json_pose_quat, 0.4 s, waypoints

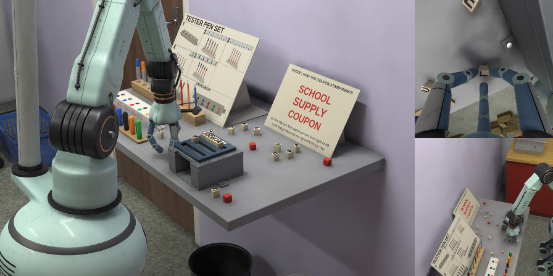R 330 252 26, 0 0 -100, -90 -43 0, 27, tips 0 -22 147, 19 11 146, -18 11 147. Base. Camera -531 -1244 868, 50 75 -43, 82 -57 -4
{"arm": {"position": [0.330, 0.252, 0.026], "rotation": [0.001, 0.846, -0.533, -0.001], "gripper": 0.027, "thumb": [0.000, -0.022, 0.147], "index": [0.019, 0.011, 0.146], "middle": [-0.018, 0.011, 0.147]}, "base": [0.000, 0.000, 0.000]}

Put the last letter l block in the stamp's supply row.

{"arm": {"gripper": 0.016, "thumb": [0.000, -0.016, 0.147], "index": [0.014, 0.009, 0.146], "middle": [-0.014, 0.008, 0.147]}}
